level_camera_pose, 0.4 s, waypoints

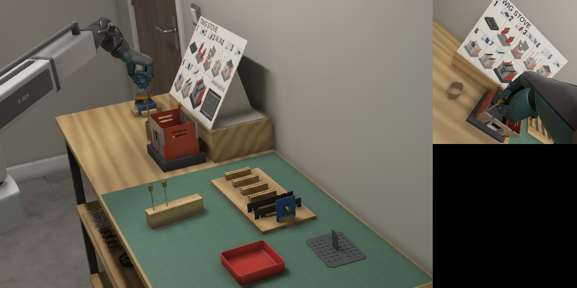R -303 718 2218, 0 100 1, 93 0 36, 0, tips 16 40 122, 24 62 123, 6 49 122, -8 30 69, -17 31 62. Base. Camera 964, -4 39 92, 100 9 0
R424679804500600501593500536000t500500500i500500500m500500500r500500500l500500500 B500500500

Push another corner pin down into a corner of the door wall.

R424680804t501505498i500495499m499498499r499500497l501500499
